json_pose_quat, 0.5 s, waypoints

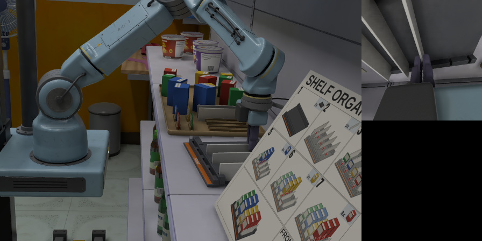R 528 -246 47, 0 0 -100, -10 99 0, 3. Base. Camera 251 -1194 413, 11 94 -31, 99 -10 6
{"arm": {"position": [0.528, -0.246, 0.047], "rotation": [0.000, 0.051, -0.999, 0.000], "gripper": 0.003}, "base": [0.000, 0.000, 0.000]}

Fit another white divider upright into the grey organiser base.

{"arm": {"position": [0.528, -0.246, 0.046], "gripper": 0.016}}
